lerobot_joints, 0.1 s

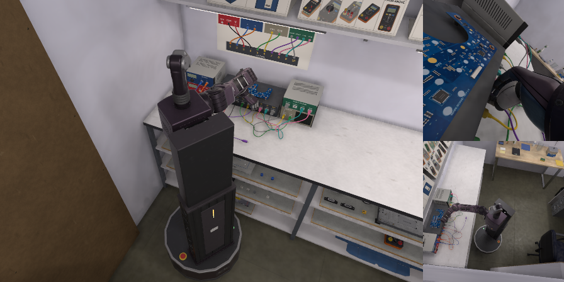R joints 64 64 -114 58 -101 77 -27, 309 -569 848, -3 -8 -100, -84 -53 7, 7, tips 13 32 103, 17 52 105, 3 51 105, -10 46 102, -23 47 92. Torso joints 768. Base. Camera -767 311 2125, 58 -31 -76, -50 -87 -3
{"j1.pos": 64.2, "j2.pos": 63.7, "j3.pos": -114.1, "j4.pos": 57.6, "j5.pos": -101.1, "j6.pos": 76.7, "j7.pos": -27.2, "grip.pos": 9, "thumb_x.pos": 13.3, "thumb_y.pos": 31.6, "thumb_z.pos": 103.2, "index_x.pos": 17.0, "index_y.pos": 52.0, "index_z.pos": 104.9, "middle_x.pos": 3.0, "middle_y.pos": 51.1, "middle_z.pos": 105.4, "ring_x.pos": -10.0, "ring_y.pos": 45.8, "ring_z.pos": 101.8, "little_x.pos": -23.0, "little_y.pos": 47.0, "little_z.pos": 92.0, "t1.pos": 768.5, "forward.pos": 0.0, "left.pos": 0.0, "turn_left.pos": 0.0}

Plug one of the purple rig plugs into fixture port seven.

{"j1.pos": 64.5, "j2.pos": 64.3, "j3.pos": -114.2, "j4.pos": 59.3, "j5.pos": -101.6, "j6.pos": 77.0, "j7.pos": -26.0, "grip.pos": 0, "thumb_x.pos": 15.7, "thumb_y.pos": 52.1, "thumb_z.pos": 93.7, "index_x.pos": 16.8, "index_y.pos": 39.1, "index_z.pos": 100.1, "middle_x.pos": 3.6, "middle_y.pos": 43.4, "middle_z.pos": 102.1, "ring_x.pos": -10.0, "ring_y.pos": 45.7, "ring_z.pos": 101.8, "little_x.pos": -23.1, "little_y.pos": 47.0, "little_z.pos": 92.0, "t1.pos": 768.5, "forward.pos": -0.1, "left.pos": 0.0, "turn_left.pos": 0.0}
